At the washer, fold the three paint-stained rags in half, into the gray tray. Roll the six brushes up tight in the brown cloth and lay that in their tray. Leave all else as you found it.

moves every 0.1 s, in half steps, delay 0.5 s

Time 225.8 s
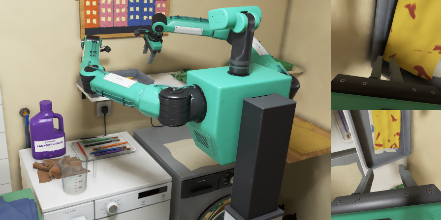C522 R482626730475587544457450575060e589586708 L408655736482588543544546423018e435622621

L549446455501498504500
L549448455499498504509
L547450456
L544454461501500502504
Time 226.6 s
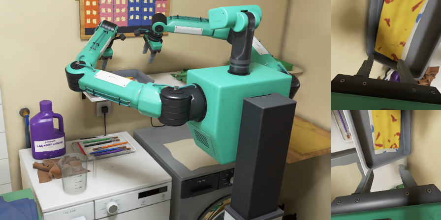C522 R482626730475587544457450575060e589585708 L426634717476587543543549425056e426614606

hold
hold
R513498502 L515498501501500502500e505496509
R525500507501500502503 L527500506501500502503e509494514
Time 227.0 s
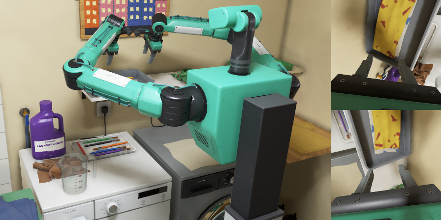C522 R482626730475587544457450575060e589585708 L433627710475586544543550425060e425611602

R543502518503500501500 L547500514503502501500e512498524
R559504525503500501500 L562502522503502501500e517500532
R573506531503500503500 L576506528503502503500e521500539
R580510533505500503504 L587508529505504503504e525502546
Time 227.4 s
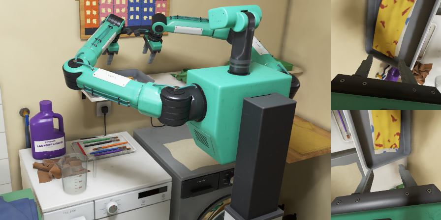C522 R482626730475587544457450575060e589585708 L433627710476587543543550425060e425611602

R583506536505500503500 L589506530505504503500e528500548
R582506534505500503500 L589508530505504503500
R584506534505500503500 L589508530505504503500
R582510534505500503505 L589510530504504501504
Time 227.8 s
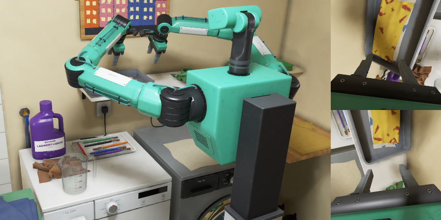C522 R490627733475586545458449575063e597586711 L441627713475586545542551425063e427610606

R582510534e577516505 L588508531504504501500
R582508534503500501500e578514500 L587508529505504503500
R582506534505500503500e577518498 L587508529505502503500
R581506535505500503504e577522496 L587508529505502503505
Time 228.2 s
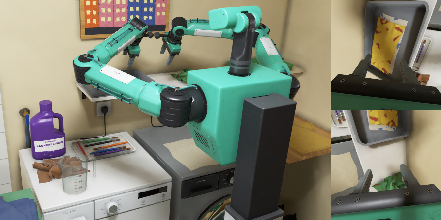C522 R507629741473584548459445573067e615588715 L459629720474584548539555426067e432609615

R581508535505500503500e573524493 L587508529505504503500
R580508533505500503500e572522489 L587510529505504503500
R580508533505500503500 L585510529504504501500
R580508533505500503505 L584508527504504501504
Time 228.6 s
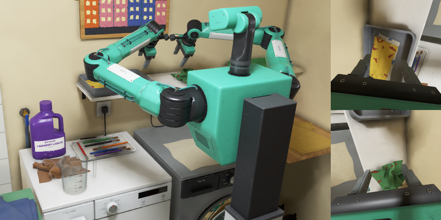C522 R524631749471582550460442571072e633591717 L478632727474582552536558426071e440610626

R580508533 L584508527507504502500e560498542
R578508534504500501500 L586508527507504502500
R578506534505500503500 L584506527505504503500
R577508532505500503504e559524475 L583506528505504503504
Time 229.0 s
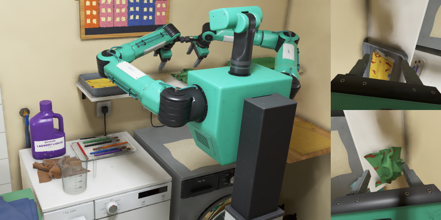C522 R542633757469579553461439569076e650596715 L496634734474579555533561428076e451609636

R570506528505500503500e551518475 L575506524
R560504523e539516479 L565506519504502501500
R541502516 L544504511504502501500
R524500509503500501500 L525502507
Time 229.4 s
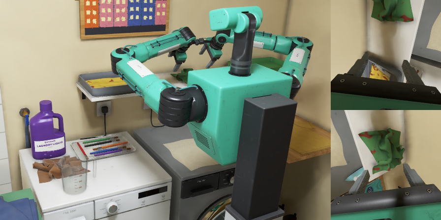C522 R559636765468577555462436567081e666602710 L515636741474577558530564429080e464609645

R509498501 L509498501
L503498497
hold
hold
